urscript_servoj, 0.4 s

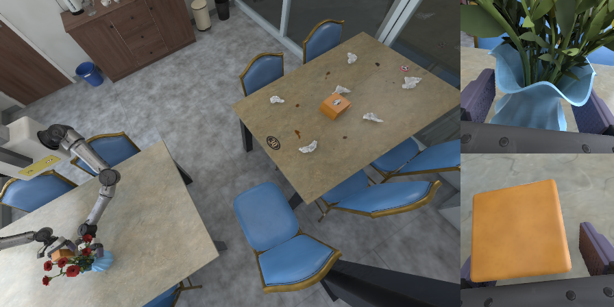R joints 84 35 -125 108 10 -59 -69, 564 -168 36, 77 5 -64, 7 -100 0, 94. L joints 58 17 -80 74 -34 -51 -80, 723 47 128, 99 -11 -3, -11 -99 0, 94. Torso joints 294. Base. Camera 1135 883 1248, -42 12 -90, 52 85 -13
servoj([1.4607, 0.6168, -2.1818, 1.8785, 0.1778, -1.0280, -1.2050]) # right
rq_move(0) # right
servoj([1.0038, 0.3043, -1.4040, 1.2968, -0.6007, -0.8852, -1.3949]) # left
rq_move(0) # left
set_torso([0.294])
set_base([0.000, 0.000, 0.0000])

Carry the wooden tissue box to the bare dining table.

servoj([1.4630, 0.6218, -2.1828, 1.8937, 0.1760, -1.0383, -1.2040]) # right
servoj([0.9212, 0.4451, -1.4313, 1.6682, -0.6023, -1.1027, -1.4818]) # left
set_torso([0.296])
